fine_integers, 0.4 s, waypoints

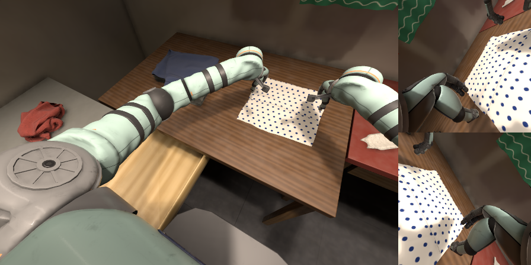R 700 -80 852, 13 -10 -99, 97 22 10, 41, tips 12 13 104, 18 66 105, 4 66 105. L 686 145 848, 12 9 -99, -97 22 -10, 40, tips 12 -13 105, 18 -66 105, 4 -66 105. Base. Head 31 49. Camera 145 41 1320, 43 34 -83, 51 -85 -9
69963,-7988,85191,18665,23236,40,4069,1232,1267,10432,1791,6577,10529,352,6614,10538,68580,14544,84794,-18732,23289,-110,4047,1231,-1292,10456,1810,-6577,10532,372,-6621,10547,0,0,0,5489,8488

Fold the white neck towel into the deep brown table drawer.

70296,-8728,84158,21547,21574,1200,4179,1246,1286,10432,1788,6598,10530,354,6628,10537,70164,14082,84233,-21554,21676,-1254,4150,1239,-1270,10456,1808,-6596,10533,373,-6631,10546,-1,-17,-1,5483,8484
